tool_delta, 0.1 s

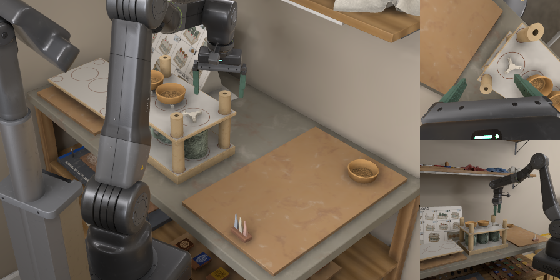R 30 904 1486, -1 100 0, -99 -1 11, 110. Base. Camera 1142, 0 58 81, 100 -1 0

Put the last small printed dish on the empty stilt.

R518451518501500502500 B500500500
